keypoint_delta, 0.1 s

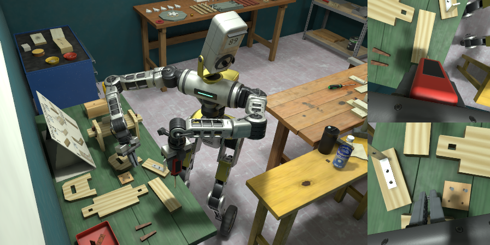R -218 1102 1056, 31 90 -29, -63 -4 -77, 7. L -22 941 898, -5 100 7, 83 0 55, 42. Base. Camera 1988, 1 63 78, 100 -1 0

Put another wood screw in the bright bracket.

R536490502491507520505507522 L500499500491500495508500506 B500500500
